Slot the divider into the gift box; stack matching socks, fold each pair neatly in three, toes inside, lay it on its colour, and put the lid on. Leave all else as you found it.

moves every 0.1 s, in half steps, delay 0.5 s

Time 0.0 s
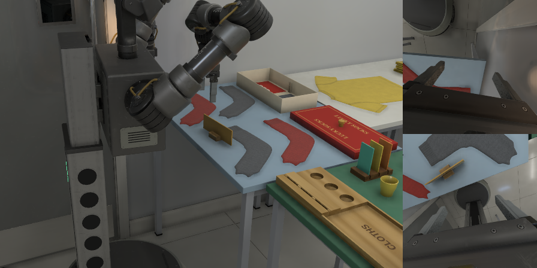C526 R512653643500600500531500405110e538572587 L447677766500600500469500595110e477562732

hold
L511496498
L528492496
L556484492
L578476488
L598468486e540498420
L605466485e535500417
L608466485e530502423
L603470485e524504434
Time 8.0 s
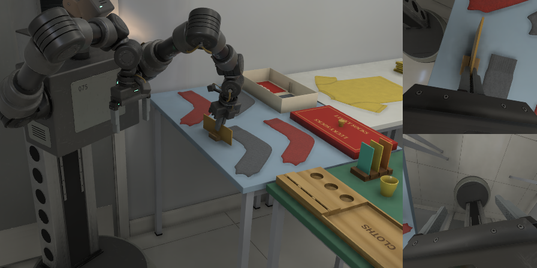C526 R455653578500600500438500422110e422572524 L524696669481594528583500555004e507587613

L500444500
L503406503500504500500e441434513
L508390514500508500500e437428520
L529404549500522500500e467444533
L552436586501538501500e511468544
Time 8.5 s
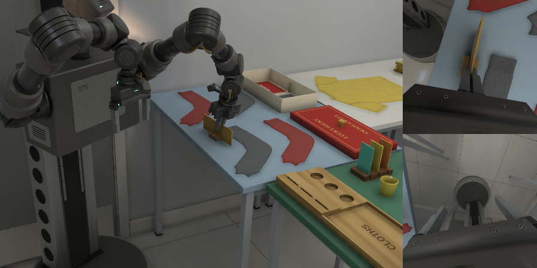C526 R455653578500600500438500422110e422572524 L524696669481594528583500555003e507587613

L569472610501546501500
L577492619501548501500
L576500621501548499500
L576498621501550499500e572508581
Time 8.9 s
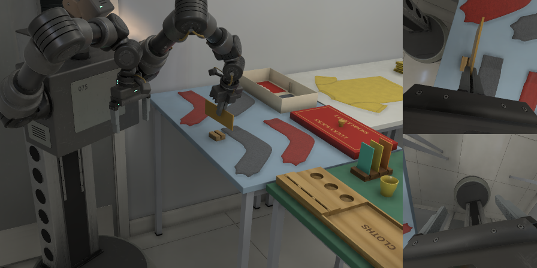C526 R454653578500600500438500422110e422572524 L525678671483594529585500552003e497576616

L576498621501550499500e567506591
L577500622501550499500e564510596
L578502621501548499500e559514600
L577502619501548499500
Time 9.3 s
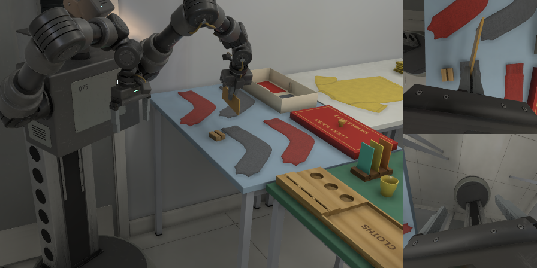C526 R455653578500600500438500422110e422572524 L538673691491594532597501525003e504573626

L579500618500548497500
L576500618500548497500
L576500618500550497500
L576502618501550499500
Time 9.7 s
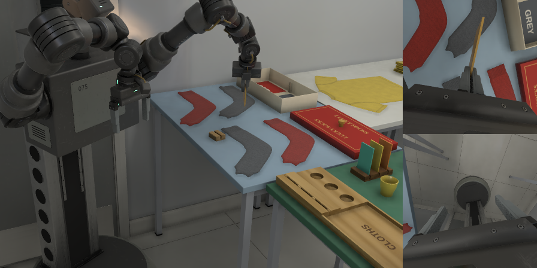C526 R455653578500600500438500422110e422572524 L553672715502594534600501492003e517574643

L579502618501550499500
L579500618500548497500
L579500618500548497500
L576502615500548497500
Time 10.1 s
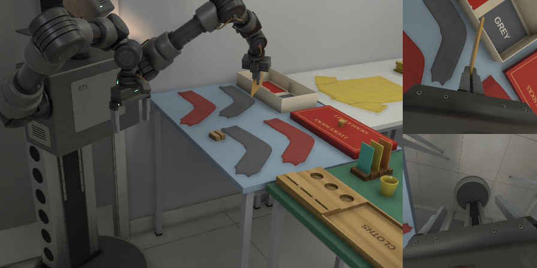C526 R455653578500600500438500422110e422572524 L568672737513594531592500461003e527578664

L572506608500546497500
L568510601500544497500e462594663
L555514580500536497500e460600640
L539514557500526497500
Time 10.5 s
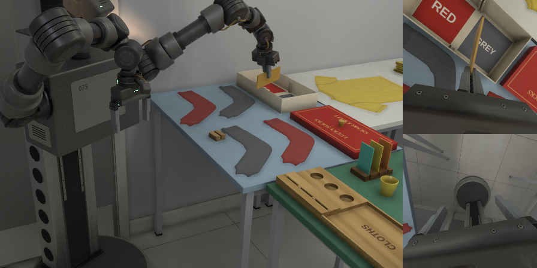C526 R455653578500600500438500422110e422572524 L583672760522594525575501433003e531585689

L520508531
L508502512
L503498500
hold
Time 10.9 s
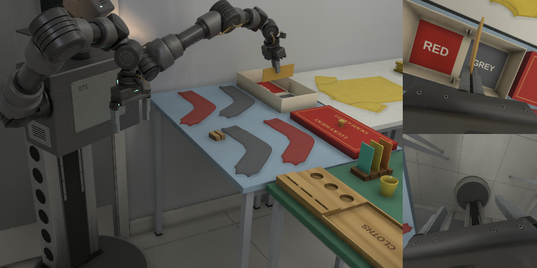C526 R455653578500600500438500422110e422572524 L596674780528594517551500414003e528600720

hold
L501504518502502493500
L502508531505502487500
L499518528506500489500
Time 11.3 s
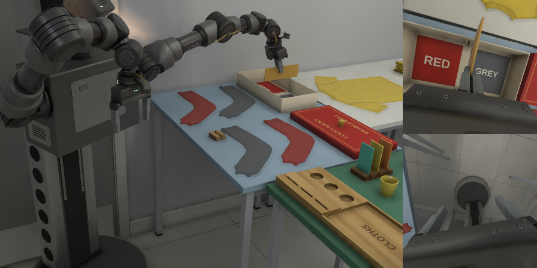C526 R455653578500600500438500422110e422572524 L599676786531594515544500410003e524613733

L498522513503500494500
L497520500
L496516496499500501500
L496512496498500504500
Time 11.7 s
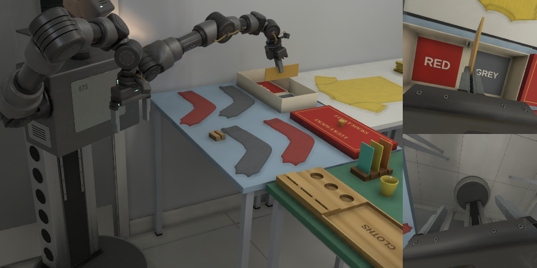C526 R455653578500600500438500422110e422572524 L600676788533593516544500410003e524613733

L499510499497500508500
L501510501497500508500
L501516501495500510500
L500524503
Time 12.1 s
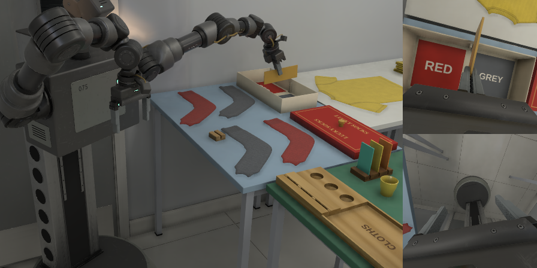C526 R455653578500600500438500422110e422572524 L599680790536591517543500410003e523615734

L499530501
L499538501
L499544501
L497550500
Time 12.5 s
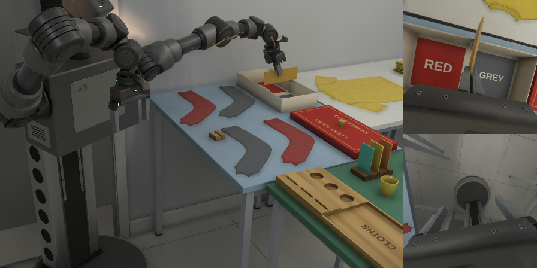C526 R454652578500600500438500422110e422572524 L599681790533593516543500410003e523619735

L497552500
L496548498
L494546500
L494552503
